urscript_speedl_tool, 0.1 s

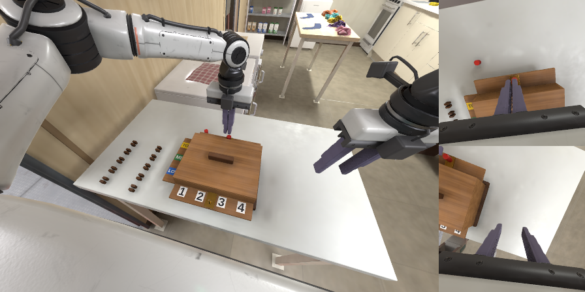R 271 313 187, 0 100 10, 100 0 -5, 51. L 31 390 392, 0 100 1, 96 0 -27, 4. Base. Head 15 51. Camera 501, 0 78 63, 100 0 0

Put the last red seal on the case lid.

speedl(in_tool([0.000, 0.000, 0.000, 0.00, 0.00, 0.00]), a=5) # right
rq_move(153) # right
speedl(in_tool([0.092, -0.184, 0.038, 0.00, 0.02, 0.22]), a=5) # left
rq_move(191) # left
set_base([0.000, 0.000, 0.00])
set_head([0.00, 0.00])
